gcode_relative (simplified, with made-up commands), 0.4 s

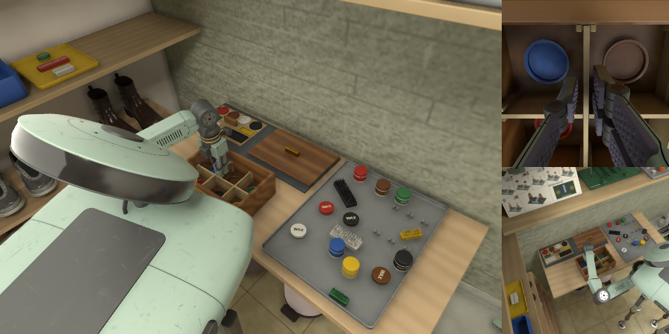R 608 161 59, 5 -2 -100, -28 -96 0, 15. Base. Camera -90 -350 864, 64 35 -69, 41 -91 -8

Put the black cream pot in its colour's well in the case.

G91 G1 X0.3 Y-0.8 Z48.8
